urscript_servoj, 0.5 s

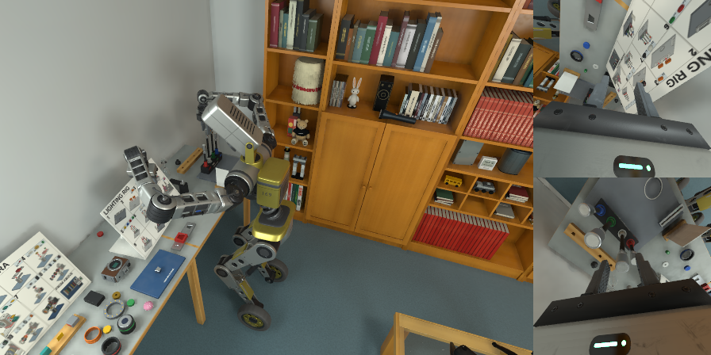R joints 127 56 -114 91 -70 97 152, 452 -326 283, 0 0 -100, -87 50 0, 46. L joints 129 57 -110 99 -57 82 -31, 442 224 314, 11 -33 -94, 95 32 0, 45. Torso joints 325. Base. Camera -389 1094 1227, 24 -75 -62, -94 -33 3
servoj([2.2108, 0.9803, -1.9887, 1.5871, -1.2283, 1.6955, 2.6493]) # right
rq_move(149) # right
servoj([2.2526, 0.9970, -1.9255, 1.7364, -1.0009, 1.4326, -0.5361]) # left
rq_move(151) # left
set_torso([0.325])
set_base([0.000, 0.000, 0.0000])

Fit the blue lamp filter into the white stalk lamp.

servoj([2.2381, 0.8785, -1.9316, 1.6951, -1.1430, 1.6901, 2.5235]) # right
servoj([2.2536, 0.9958, -1.9246, 1.7338, -0.9994, 1.4348, -0.5365]) # left
set_torso([0.323])
set_base([0.000, 0.000, -0.0002])
